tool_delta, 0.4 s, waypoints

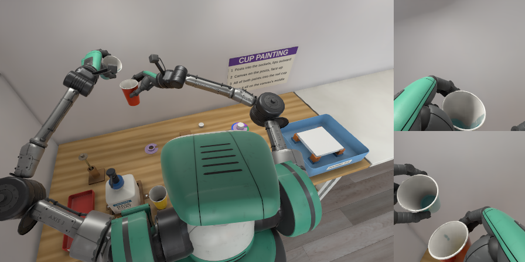R -274 486 704, -83 50 -24, -28 -1 96, 53, tips 16 11 125, 24 80 126, 6 79 125, -10 43 55, -22 42 51. L -341 401 734, 14 70 70, 29 65 -70, 51, tips 15 -12 124, 24 -78 126, 7 -79 125, -10 -43 56, -22 -42 51. Base. Camera 848, -2 72 69, 100 3 0

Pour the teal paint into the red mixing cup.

R500500500500500500485t501509500i499496499m500496499r500500500l500500500 L443498529479519469485t500490499i500504500m500505499r500500500l500500500 B500500500
